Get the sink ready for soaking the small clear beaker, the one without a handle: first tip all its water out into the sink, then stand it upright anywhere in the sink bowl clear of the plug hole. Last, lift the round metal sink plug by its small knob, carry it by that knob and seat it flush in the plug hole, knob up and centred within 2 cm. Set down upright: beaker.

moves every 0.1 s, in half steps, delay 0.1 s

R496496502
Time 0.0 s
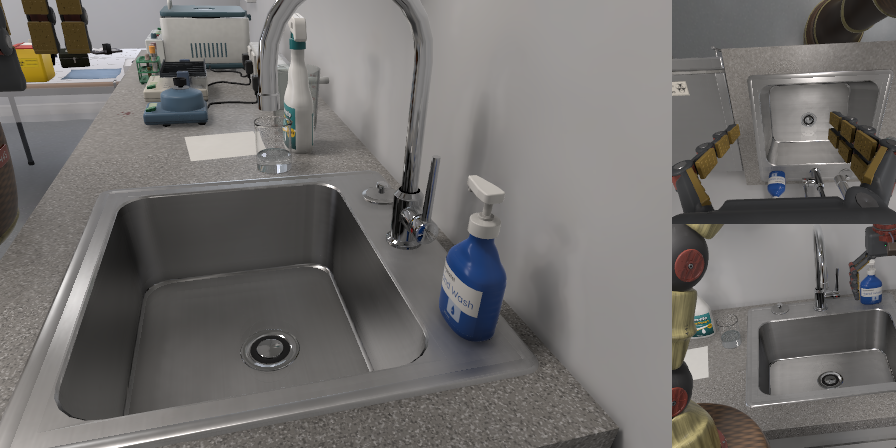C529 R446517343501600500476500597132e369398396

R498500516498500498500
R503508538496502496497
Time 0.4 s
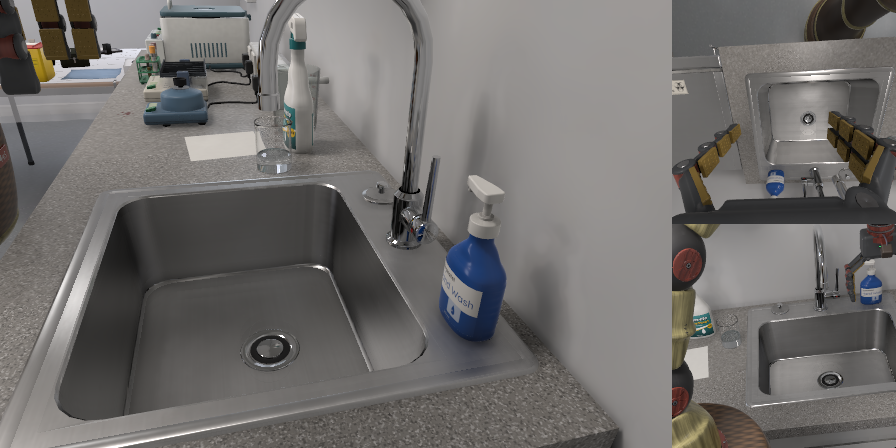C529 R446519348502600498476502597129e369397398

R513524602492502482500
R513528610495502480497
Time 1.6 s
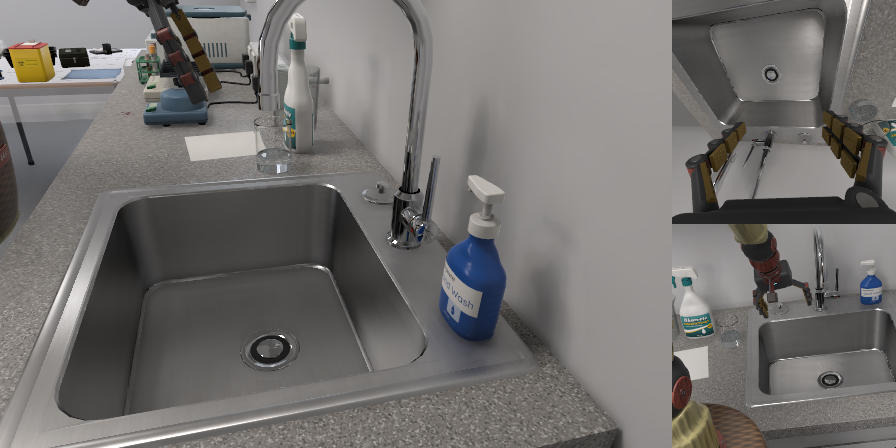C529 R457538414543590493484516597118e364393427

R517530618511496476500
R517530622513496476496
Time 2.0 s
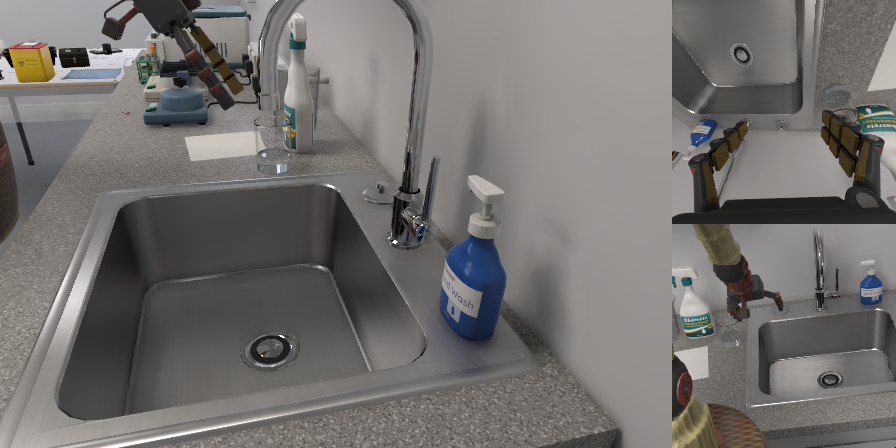C529 R461545437556583500484511598114e368397436

R515528610517496480500
R513524596516496484500
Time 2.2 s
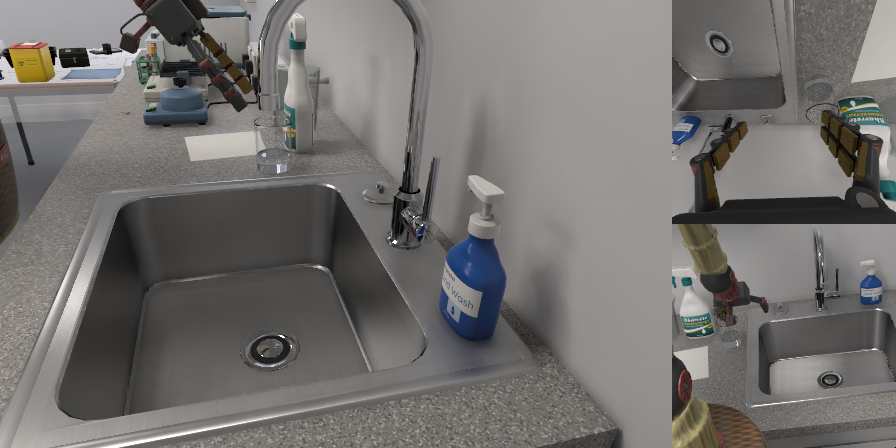C529 R463549450562578504484507598114e371401440

R512518574514496486500
R507514554510496490500
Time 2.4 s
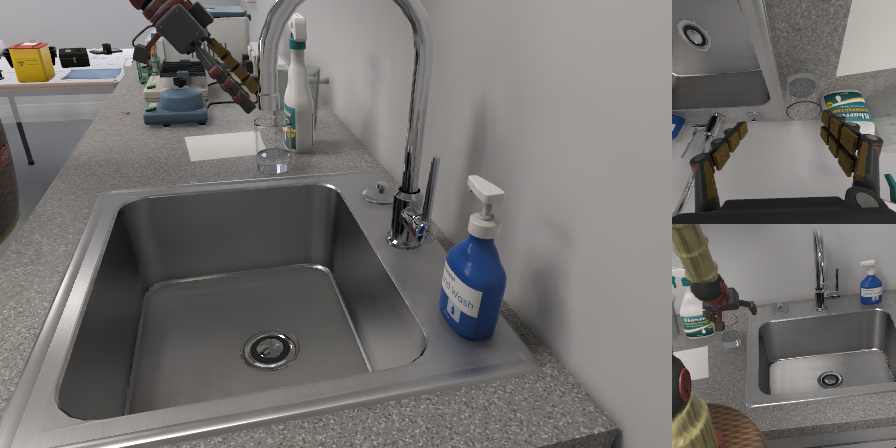C529 R464551457565576508484504599114e374404445

R503506530506496494500
hold
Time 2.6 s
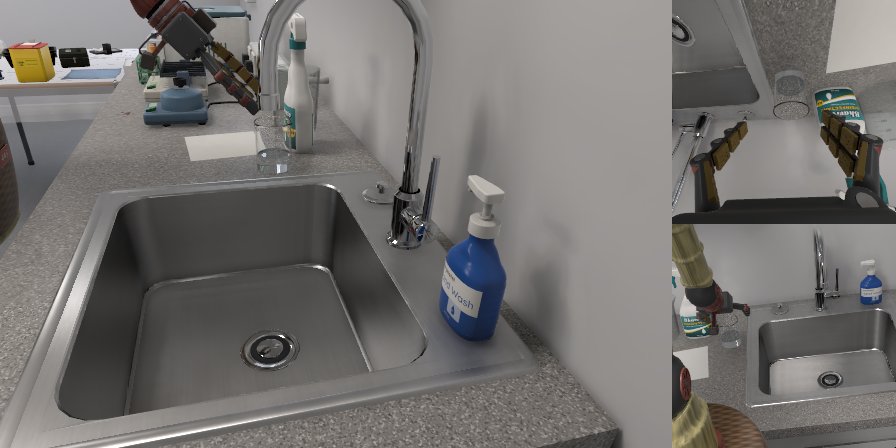C529 R465552463568573511483501598114e376407447

R500498500
hold
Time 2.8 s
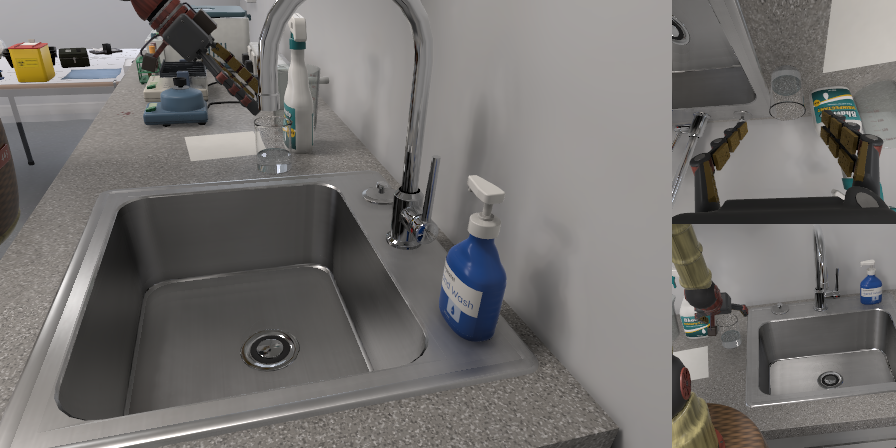C529 R465553465568572512482501598114e376407448

hold
hold
hold
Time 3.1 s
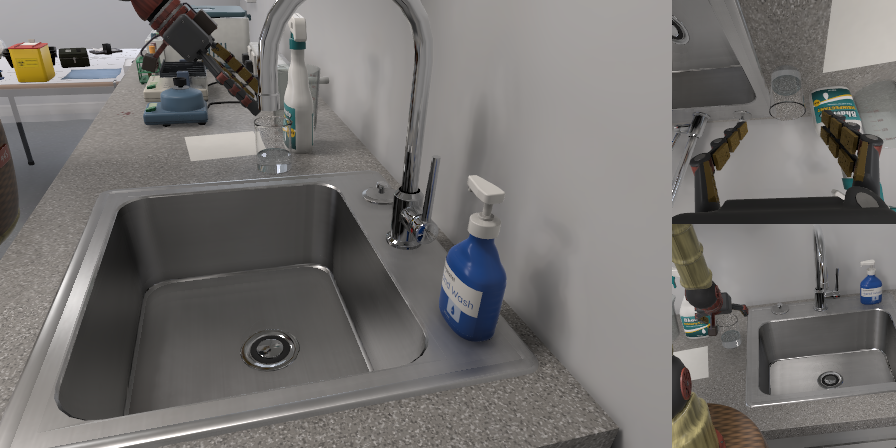C529 R466553465568572512482500598114e376408448

R498494496
hold
R498494496
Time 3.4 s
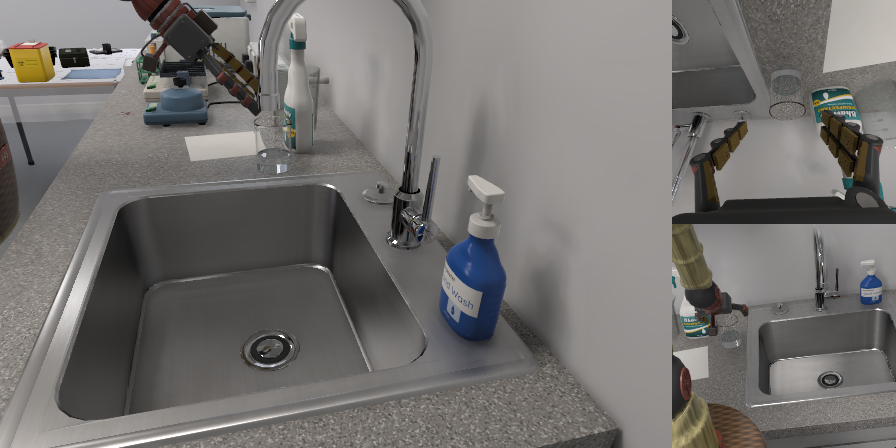C529 R466553465568572513482500598114e376408448

hold
hold
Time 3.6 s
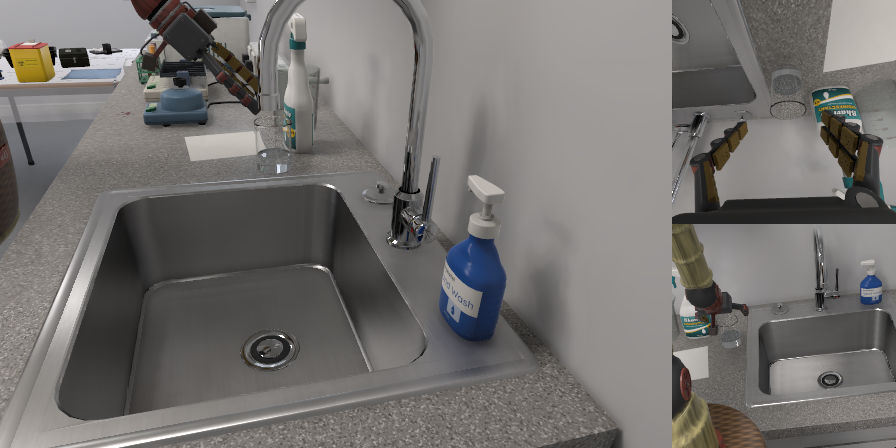C529 R466553464568572513482500598114e376407448

R498500498
R504516502
R512536504
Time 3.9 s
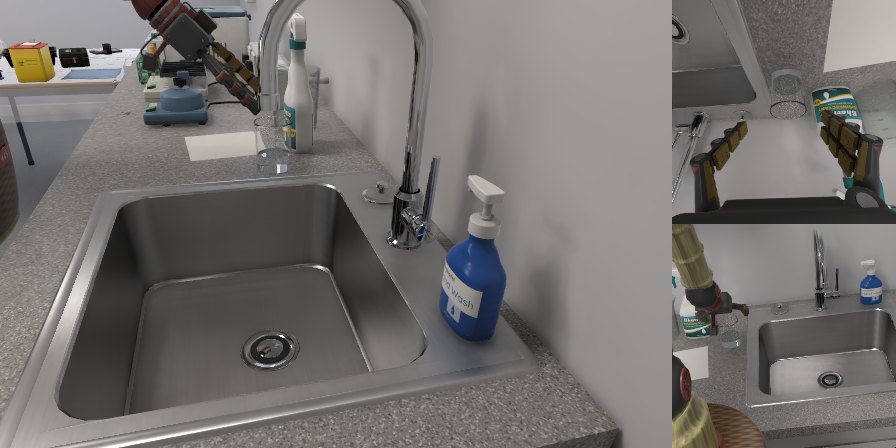C529 R466553464568572512482500598114e376407448

R520558509
R524568509
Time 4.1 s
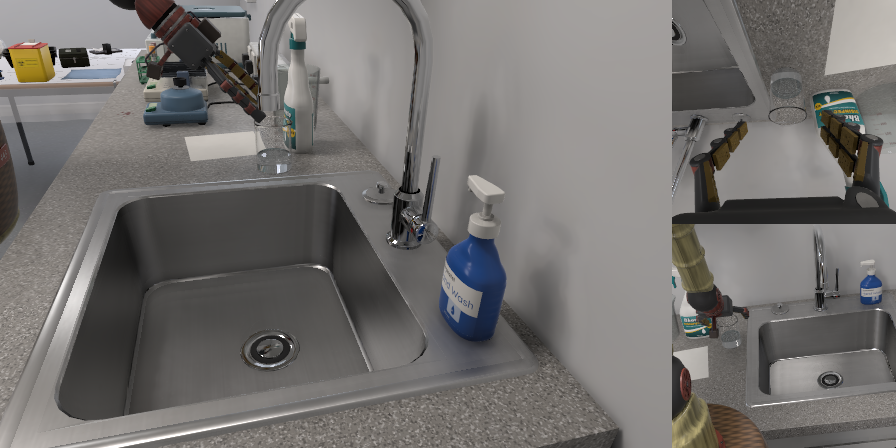C529 R467558465568572512482500598114e379410448

R522566509
R520558507502498498474
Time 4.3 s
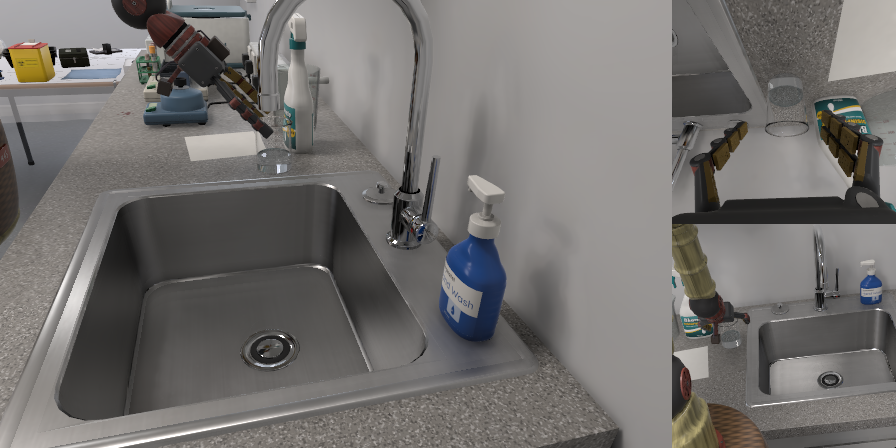C529 R470565466568573512482500598114e384416450

R514544504
R508532502
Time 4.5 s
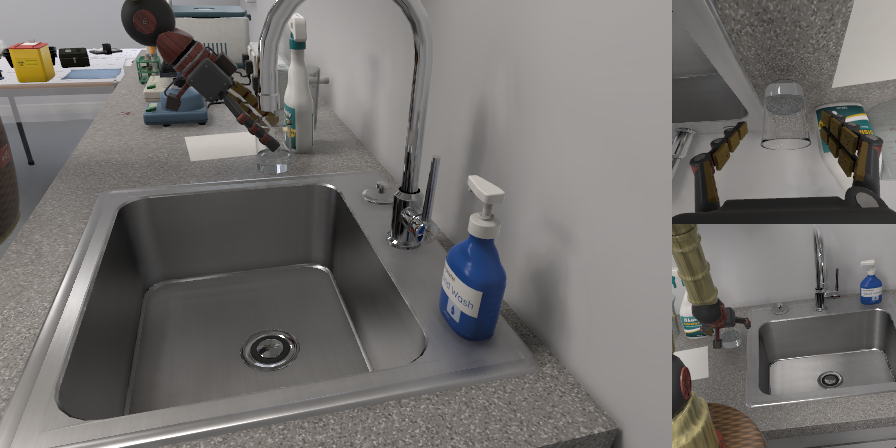C529 R472570467568572513481500598114e389422451

R506514502
hold
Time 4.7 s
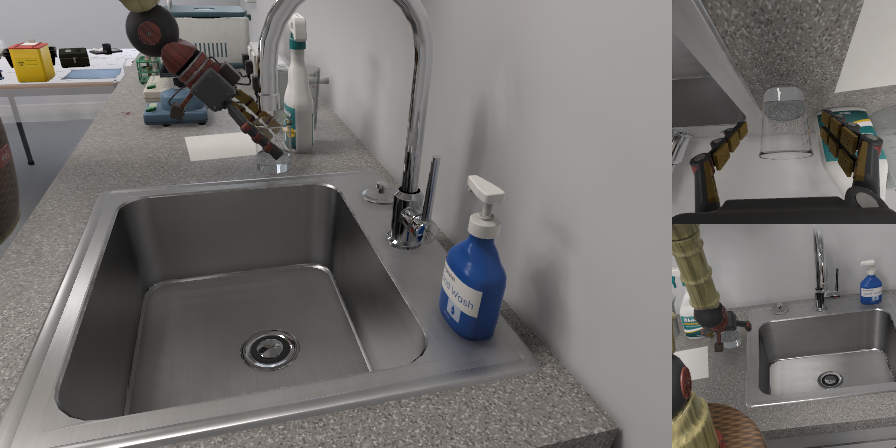C529 R474574468568572514481500598113e391426451

hold
R498496498500500500461
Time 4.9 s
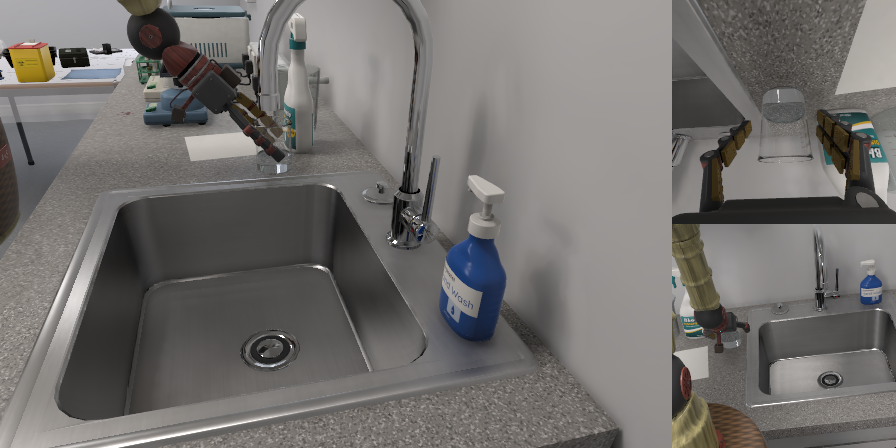C529 R474575468568572514481500598099e392427451

hold
hold
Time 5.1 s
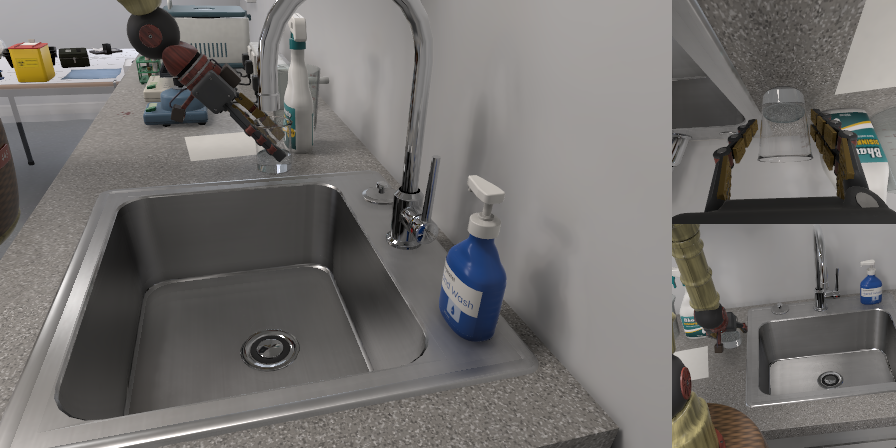C529 R474575468568572513481500598085e392427451

hold
hold
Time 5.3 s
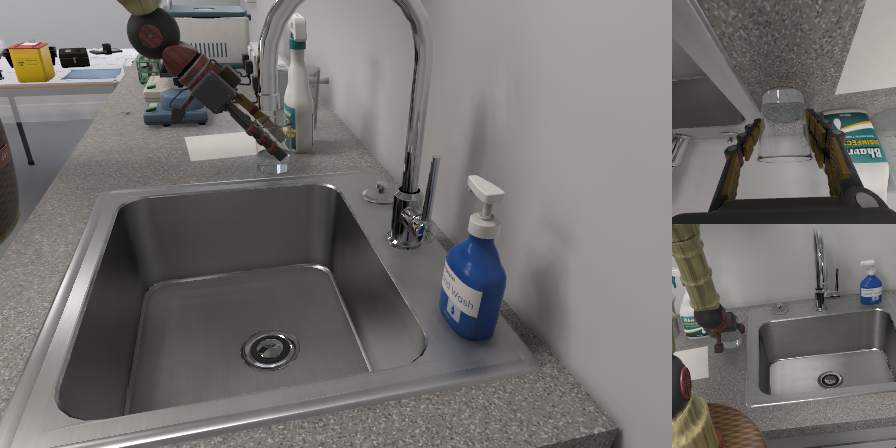C529 R474575468568572513481500598068e392427452

R498496498
R498492498
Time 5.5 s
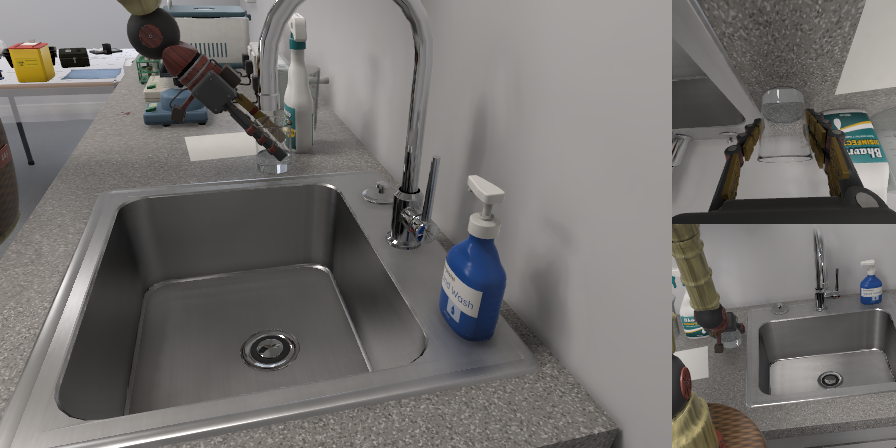C529 R474575468568572513481500598068e392427451

R498472498
R500448498
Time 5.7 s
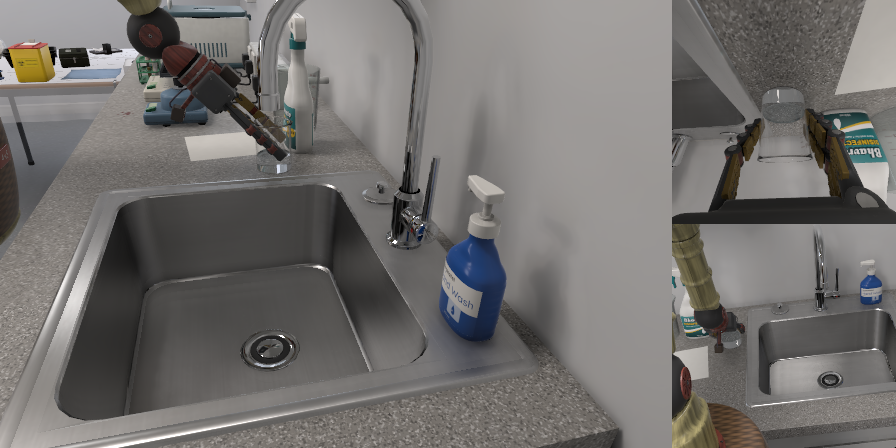C529 R474575468568572513481500598068e392427451

R500432498
R498436498
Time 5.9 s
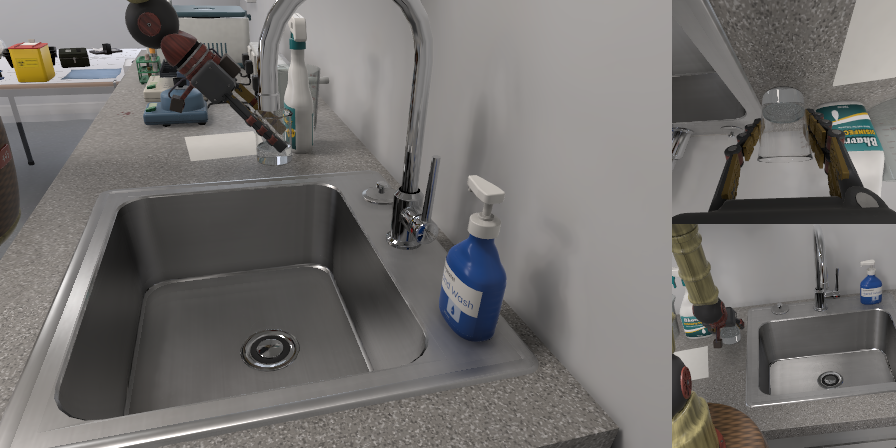C529 R474569468568572513481500598068e389423451

R496458498
hold
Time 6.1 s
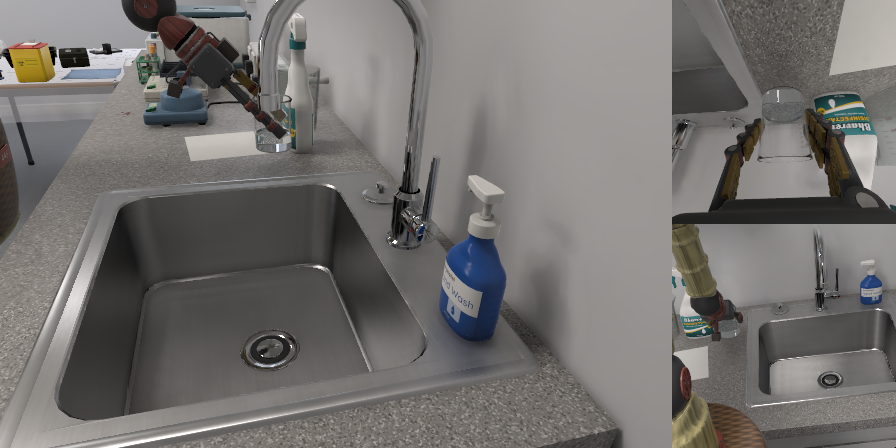C529 R474563468568572513481500598068e386418450

hold
hold
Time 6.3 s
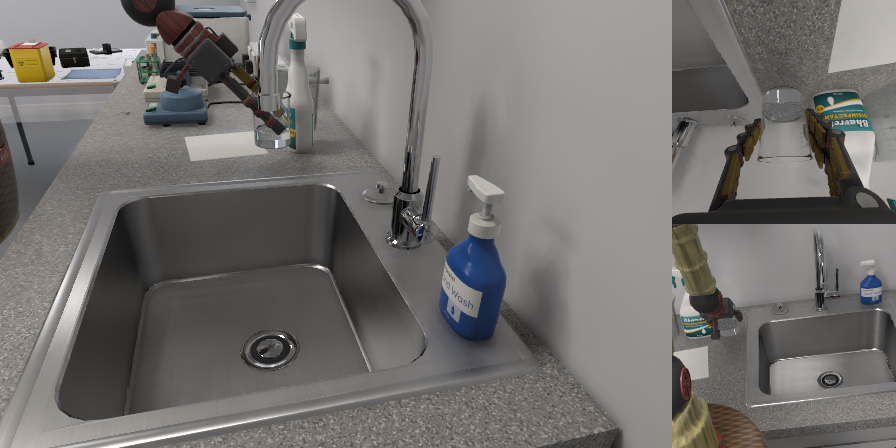C529 R473562468568572513481500598068e385417450

hold
R495494472500504500500
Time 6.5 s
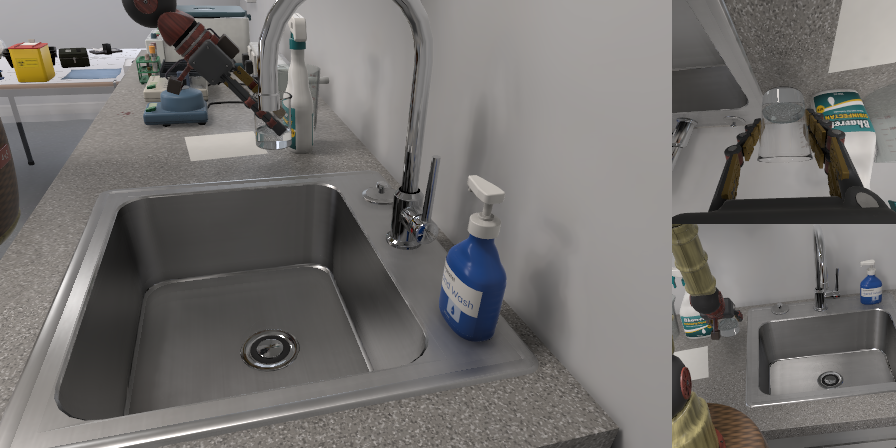C529 R474563468568572513481500598068e385417450

R491494444500510500500
R488494414500514500500
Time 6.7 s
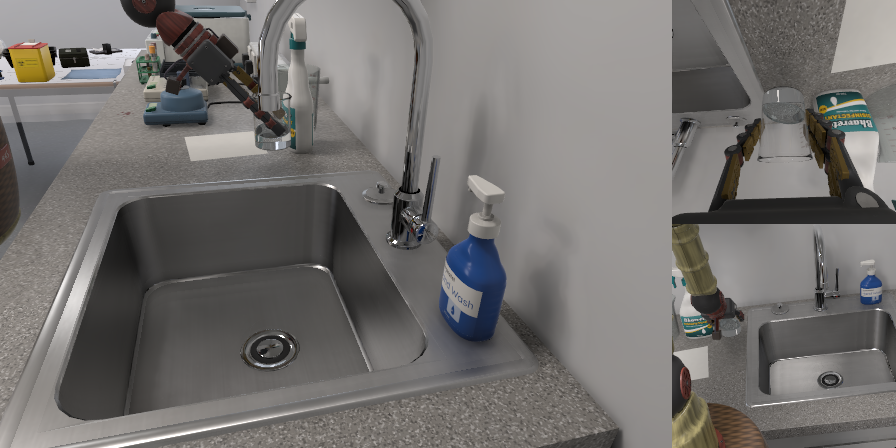C529 R474562466568572513482500598068e385417449

R487496396500518500500
R487498384502522500500
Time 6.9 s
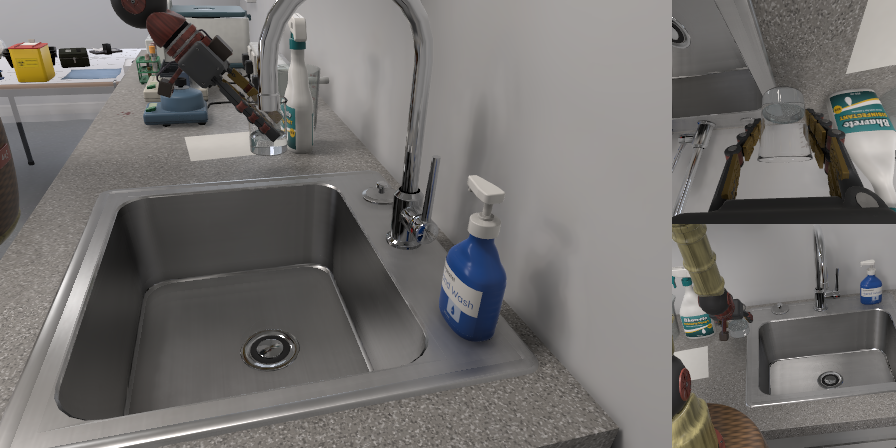C529 R472562456569572509488500599068e385416446

R487500380502526498500
R491506378508532496500
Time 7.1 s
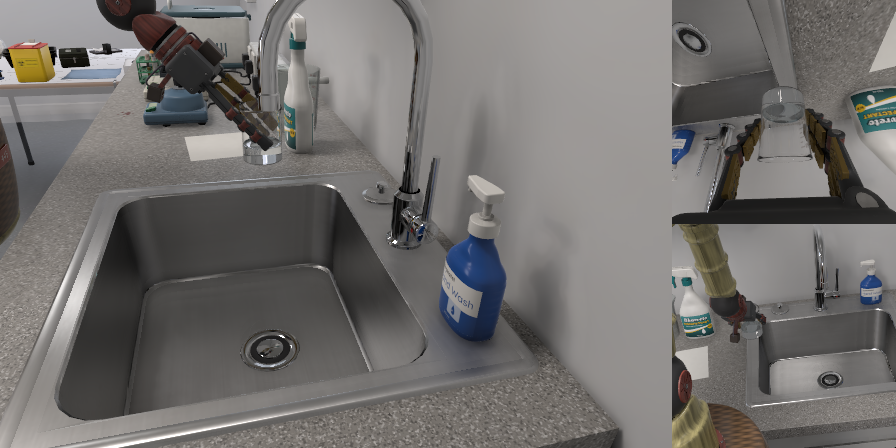C529 R471562447569572506493499600068e384415440

R497512382514538494500
R505522398524544489500
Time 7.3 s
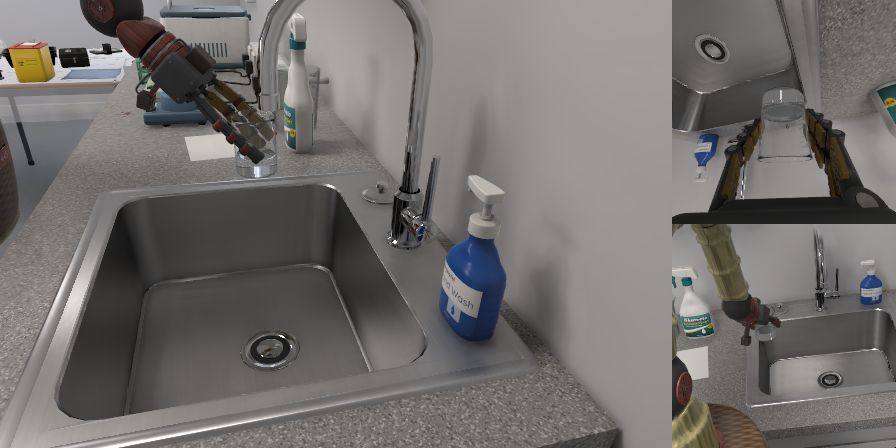C529 R470563432571571499506495600068e384416435

R510530418530548485500
R516536438536548483500
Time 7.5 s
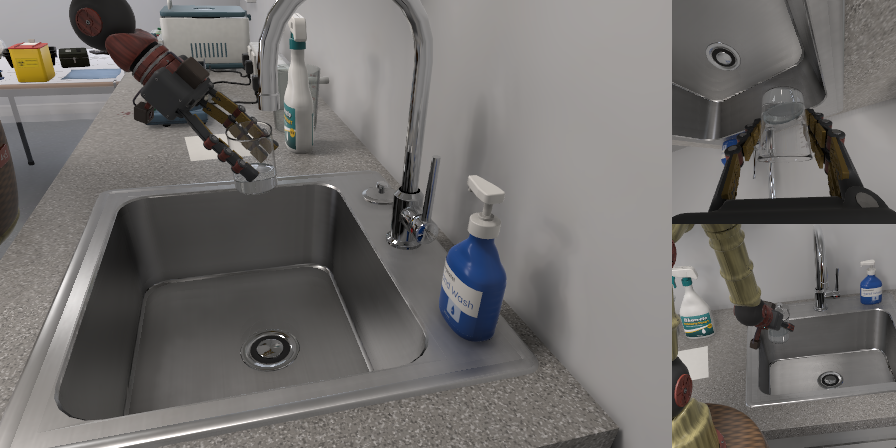C529 R471566422573568495521485597068e386419430

R519534450541546481500
R519536454543544479500
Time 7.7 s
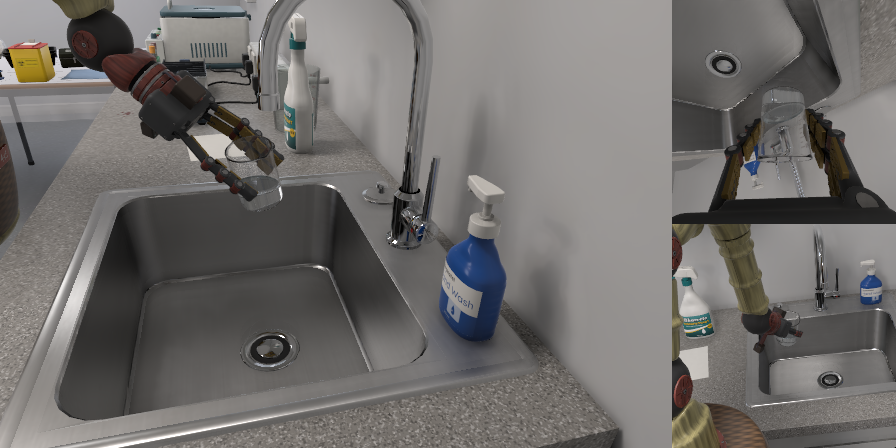C529 R473570416576565491535471589068e389424426

R519534456541544477500
R517534458541540479500
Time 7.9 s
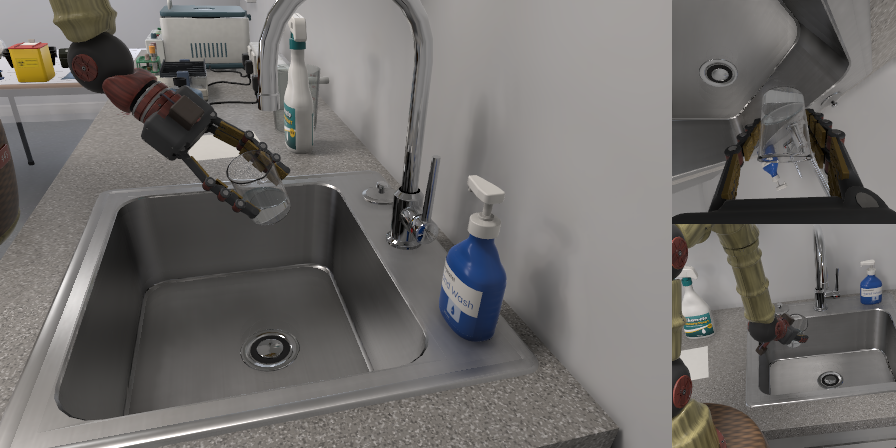C529 R476574411579560489545456577068e392430424

R515532462539536479500
R515526466537532481500
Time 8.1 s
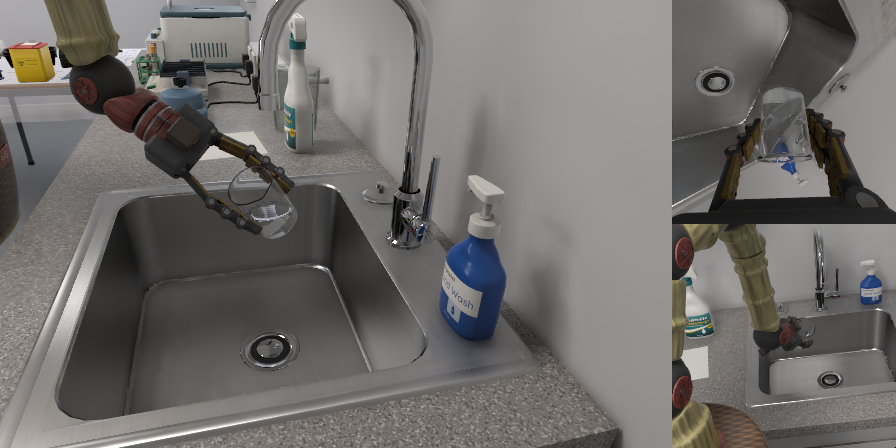C529 R477577407581557486550445567068e395436421

R513522470533528481500
R511514478530524483500
